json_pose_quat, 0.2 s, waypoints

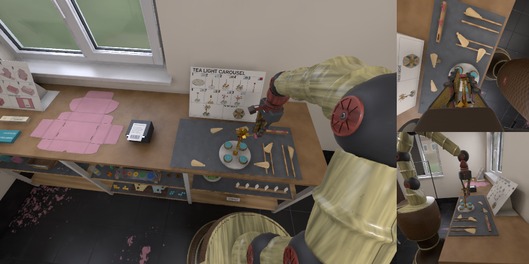R 513 -78 207, 1 0 -100, -97 -24 -1, 15. Base. Camera 48 192 865, 57 1 -82, 2 -100 0
{"arm": {"position": [0.513, -0.078, 0.207], "rotation": [0.004, -0.786, 0.618, -0.001], "gripper": 0.015}, "base": [0.000, 0.000, 0.000]}

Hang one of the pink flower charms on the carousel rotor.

{"arm": {"position": [0.512, -0.074, 0.206], "gripper": 0.000}}
